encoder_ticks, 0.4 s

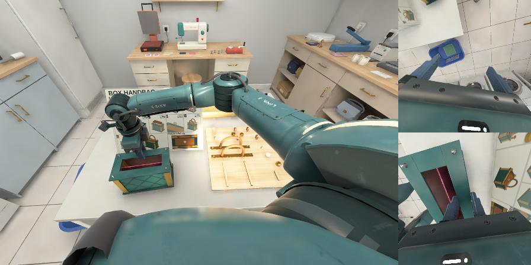R joints 82 12 -94 78 -96 83 -4, 488 -9 136, -1 0 -100, 94 -33 0, 29. L joints 131 55 -113 79 -69 105 -120, 475 377 426, 0 0 -100, -61 79 0, 110. Torso joints 471. Base. Head -29 46. Camera 100 -39 580, 61 -34 -72, -49 -87 0
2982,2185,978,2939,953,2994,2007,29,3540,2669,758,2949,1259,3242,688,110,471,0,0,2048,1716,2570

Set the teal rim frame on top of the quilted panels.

2980,2185,976,2938,951,2991,2007,0,3540,2668,758,2948,1259,3242,687,110,471,0,0,2048,1717,2570
